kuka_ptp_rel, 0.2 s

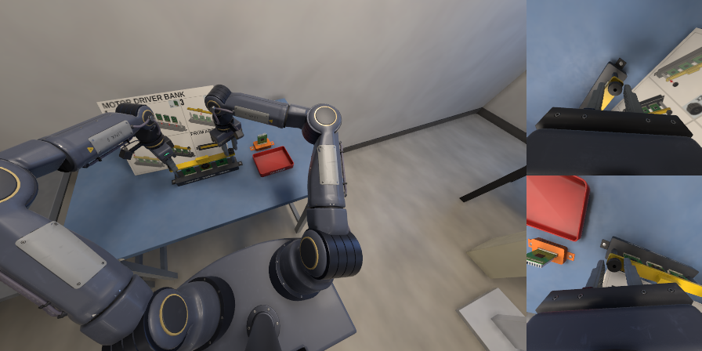R joints 14 64 68 75 109 -94 -152, 544 -69 106, 0 0 -100, -43 90 0, 35. L joints 6 42 26 79 142 -73 148, 546 165 108, 0 0 -100, 87 49 0, 35. Torso joints 494. Base. Camera 41 -25 646, 52 -19 -83, -35 -94 0

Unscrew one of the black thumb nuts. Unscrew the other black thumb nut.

R: PTP_REL {A1 -0.71, A2 -1.32, A3 -2.37, A4 -0.16, A5 2.05, A6 1.40, A7 21.70}
L: PTP_REL {A1 2.34, A2 0.89, A3 4.09, A4 -0.09, A5 -2.60, A6 -1.33, A7 -21.08}
